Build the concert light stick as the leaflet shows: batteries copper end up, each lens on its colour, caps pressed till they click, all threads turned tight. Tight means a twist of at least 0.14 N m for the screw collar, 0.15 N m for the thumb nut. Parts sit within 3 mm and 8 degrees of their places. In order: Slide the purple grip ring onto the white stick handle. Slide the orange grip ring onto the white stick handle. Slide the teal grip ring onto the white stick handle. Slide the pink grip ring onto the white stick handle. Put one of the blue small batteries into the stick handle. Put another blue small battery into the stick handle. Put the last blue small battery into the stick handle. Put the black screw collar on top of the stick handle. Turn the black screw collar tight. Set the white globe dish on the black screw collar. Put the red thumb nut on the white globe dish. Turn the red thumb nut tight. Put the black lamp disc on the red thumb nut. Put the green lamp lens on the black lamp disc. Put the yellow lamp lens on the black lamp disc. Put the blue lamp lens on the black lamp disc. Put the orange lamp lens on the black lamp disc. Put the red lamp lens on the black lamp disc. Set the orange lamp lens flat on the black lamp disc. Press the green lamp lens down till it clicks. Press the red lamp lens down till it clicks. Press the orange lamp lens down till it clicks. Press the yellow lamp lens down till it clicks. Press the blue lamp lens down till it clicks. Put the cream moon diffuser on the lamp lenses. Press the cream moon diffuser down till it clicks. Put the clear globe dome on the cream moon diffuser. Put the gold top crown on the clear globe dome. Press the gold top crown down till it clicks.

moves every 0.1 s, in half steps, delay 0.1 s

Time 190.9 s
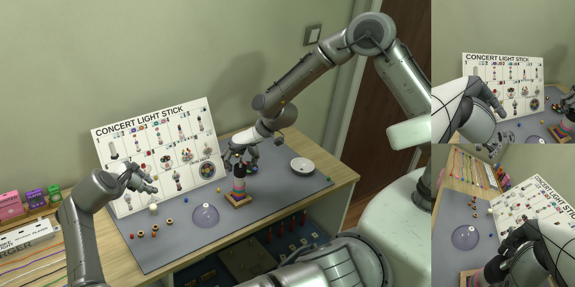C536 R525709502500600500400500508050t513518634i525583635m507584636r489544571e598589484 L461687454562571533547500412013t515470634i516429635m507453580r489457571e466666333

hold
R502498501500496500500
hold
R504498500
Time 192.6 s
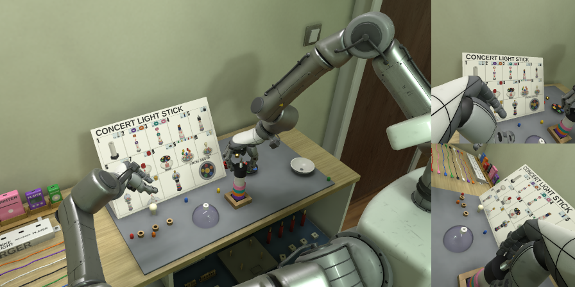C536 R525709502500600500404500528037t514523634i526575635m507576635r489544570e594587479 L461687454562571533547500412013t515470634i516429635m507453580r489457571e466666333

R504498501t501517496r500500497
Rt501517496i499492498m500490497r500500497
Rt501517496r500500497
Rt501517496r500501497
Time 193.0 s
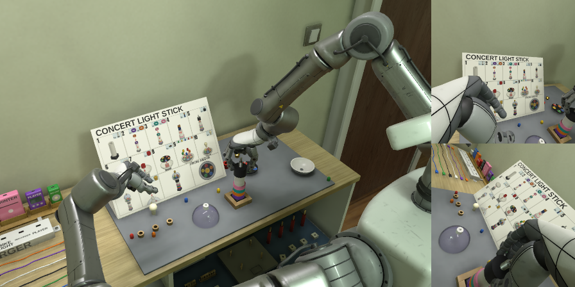C536 R525709502500600500405500531035t514524634i526575635m506576635r489544566e593587476 L461687454562571533547500412013t515470634i516429635m507453580r489457571e466666333

Rt500509498i499495499m500494498r500500499
R503498499500498500500t500501500i500499500m500499500r500500502
R503498499500496500500t500499500i500501500m500501500
R504498500500496500500i500501500
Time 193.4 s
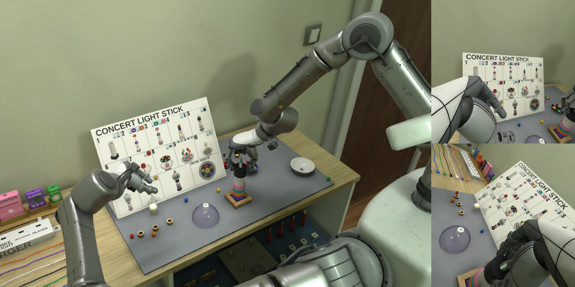C536 R525709502500600500405500530037t514522634i526575635m507576635r489544566e593587476 L461687454562571533547500412013t515470634i516429635m507453580r489457571e466666333

R504498500500496500500i500501500m500501500
Rt500499500i500501500m500501500
R503498499500488500500t499496500i500505500m500505500
R503498499500468500500t499495500i500507500m500506500r500499502
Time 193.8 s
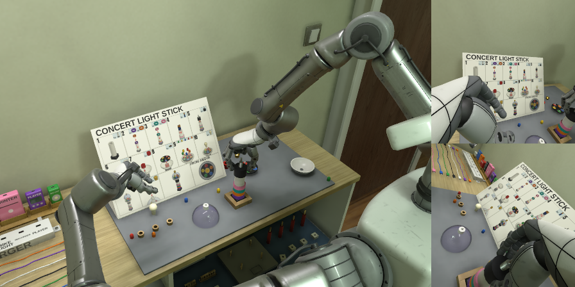C536 R525709502500600500404500527040t514521634i526577635m507578636r489544567e593587477 L461687454562571533547500412013t515470634i516429635m507453580r489457571e466666333

R504498501499462502500r500499503
R505498504499478502500t500499500r500500503
Rt500501500r500500502
Rr500500502
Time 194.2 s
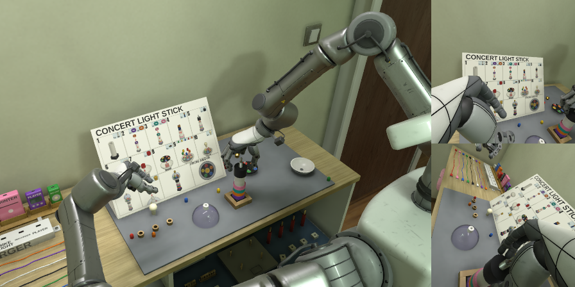C536 R526709502500600500400500508050t513517634i526583635m507584636r489543570e598589484 L461687454562571533547500412013t515470634i516429635m507453580r489457571e466666333

hold
hold
Rt500501500i500499500m500498500
R504500500t501505500i500495500m500495500
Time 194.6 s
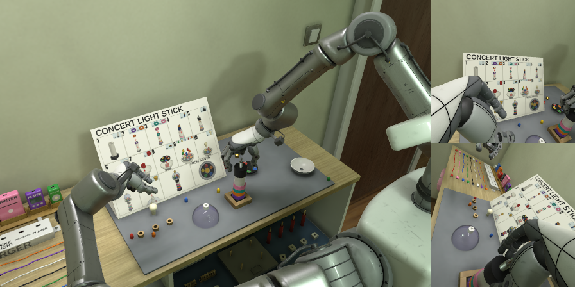C536 R525709502500600500400500508049t513518634i526583635m507584636r489543571e598589484 L461687454562571533547500412013t515470634i516429635m507453580r489457571e466666333

Rm500495500
R503498499500502500500t501504500i500495500m500495500
R503498499500514500500t501504500i500495500m500495500
R503498499500526500500i500495500m500495500
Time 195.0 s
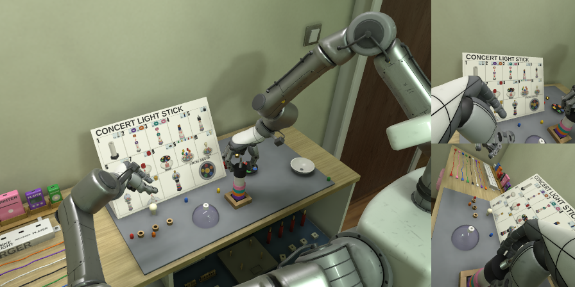C536 R526709502500600500400500510039t514522634i526578635m507578636r489543571e598589484 L461687454562571533547500412013t515470634i516429635m507453580r489457571e466666333

R503498499500536500500t500499500i500499500m500499500
R503498499500542500500t500507499i499498499m500497498r500500499
R503498499500542500500t501514498i499495499m500494498r500500497
R503498499500532500500t502519496i499493498m500492497e455500430
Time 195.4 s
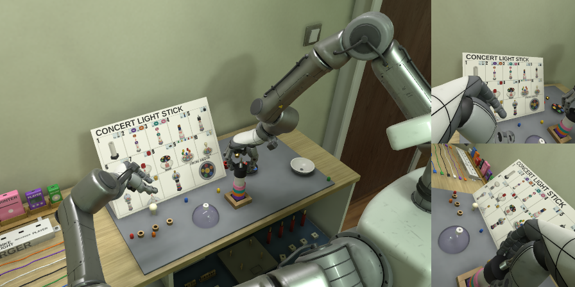C536 R526709502500600499407500537037t514523634i525576635m507576635r489543571e593587476 L461687454562571533547500412013t515470634i516429635m507453580r489457571e466666333

R503498499502516501500t501517496i499492498r500500497
Rt501517496i499490498m500490497r500500497
Rt501517496r500500497
Rt501517496r500500497
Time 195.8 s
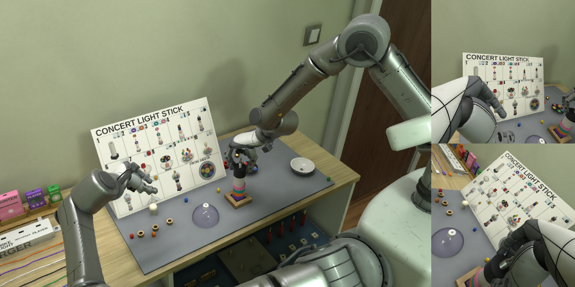C536 R525709502499600500412499547035t514524634i526576635m507576635r489543567e588586467 L461687454562571533547500412013t515470634i516429635m507453580r489457571e466666333

Rt501517496i499491498r500501497
Rt501514497i499493499m499493498
Rt500505499i500497499m500497499r500500501
R503498499500498500500t500499500i500501500m501500500r500499502
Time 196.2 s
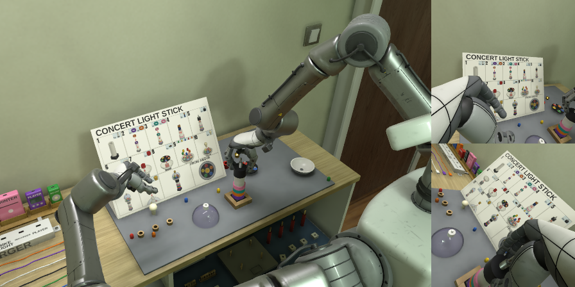C536 R525709502500600500412499547036t514524634i526576635m507576635r489544563e588586467 L461687454562571533547500412013t515470634i516429635m507453580r489457571e466666333

R504498500500496500500m500501500
R504498501500496500500i500501500m500501500
R502498501500496500500t500500499i500501500m500501500
R503498499500492500500t500498500i500503500m500503500
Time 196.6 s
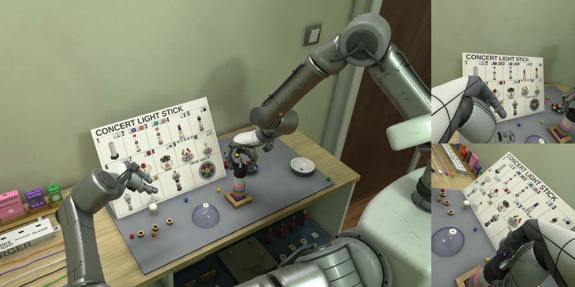C536 R525709502500600500410500545039t514522634i526577635m507577636r489543565e588586468 L461687454562571533547500412013t515470634i516429635m507453580r489457571e466666333

R503500497500462500500t499494500i500506500m500507500r500500502
R504500500500430500500t499495500m500506500r500500504
R507498505499444502500t500498500m500503500r500500504
R505498504499476502500r500500503
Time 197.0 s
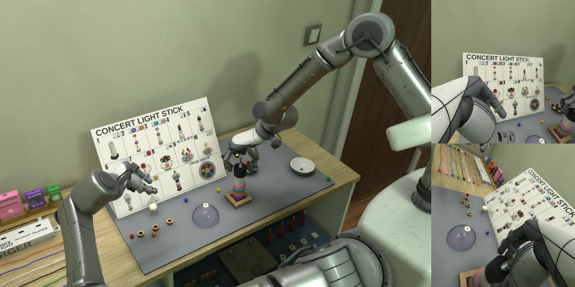C536 R526709502500600501401500513050t513517634i526583635m507584636r489543568e595587480 L461687454562571533547500412013t515470634i516429635m507453580r489457571e466666333

Rr500500502
hold
hold
hold
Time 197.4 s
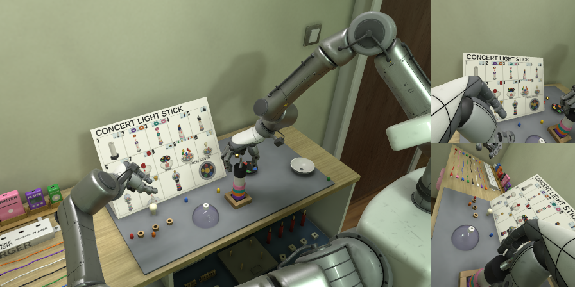C536 R525709501500600501400500508050t513518634i526583635m507584636r489543571e598588484 L461687453562571533547500412013t515470634i516429635m507453580r489457571e466666333

Rr500500501
R504498501
hold
hold
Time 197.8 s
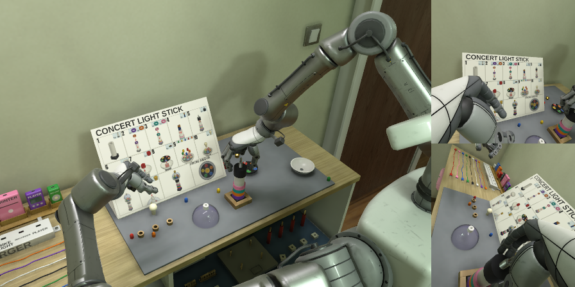C536 R526709502500600500400500508050t513518634i526583635m507584636r489543572e598589485 L461687454562571533547500412013t515470634i516429635m507453580r489457571e466666333

R503498499500498500500
R504498500500496500500
hold
R503498499500498500500
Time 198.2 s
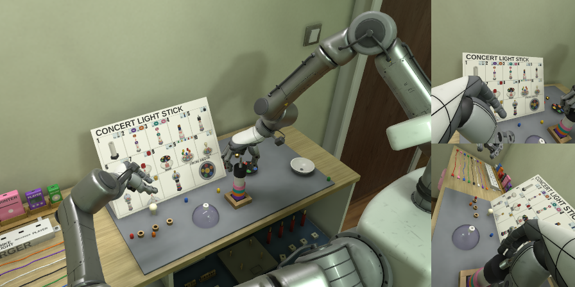C536 R526709502500600500400500507050t513518634i526583635m507584636r489543572e599589485 L461687454562571533547500412013t515470634i516429635m507453580r489457571e466666333

R503498499500496500500
hold
hold
hold
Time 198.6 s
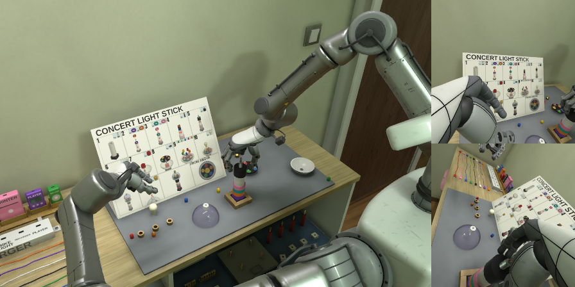C536 R526709502500600500400500505050t513518634i526583635m507584636r489543572e599589486 L461687454562571533547500412013t515470634i516429635m507453580r489457571e466666333

hold
hold
hold
R501498498
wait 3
Rt501503500i500496500m500496500
Rt501505500i500495500m500494500
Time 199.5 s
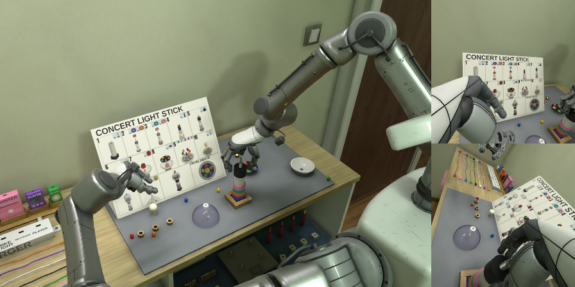C536 R525709502500600500400500505050t513518634i526583635m507584636r489543572e599589485 L461687454562571533547500412013t515470634i516429635m507453580r489457571e466666333

Ri500495500m500494500
Rt501504500i500495500m500494500
Rt501503500i500495500m500494500
R503498499498504499500t500499500i500495500m500499499
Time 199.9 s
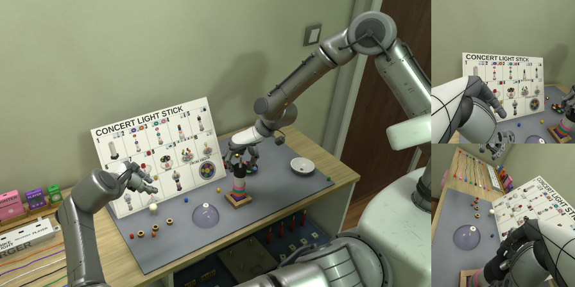C536 R525709502500600500400500505039t514522634i526577635m507577636r489543572e599589485 L461687454562571533547500412013t515470634i516429635m507453580r489457571e466666333

R503498499498530499500t500501500i499499500m500498499
R503500499500552500500t501508499i499498499m499496498r500500499
R503498497502538501500t501516497i499496498m499493498r500500497
R503498499502514501500t501518496i499492498m499491497
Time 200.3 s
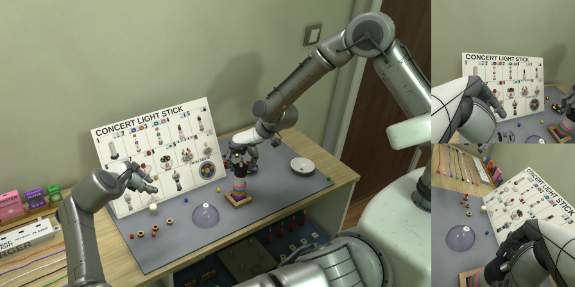C536 R526709502500600499403500525038t514521634i525574635m507576635r489543571e594587478 L461687454562571533547500412013t515470634i516429635m507453580r489457571e466666333

Rt501517496r500500497
R504498501t501516497m500490498r500500497
Rt501516497m500490497r500500497
Rt501516497r500500497
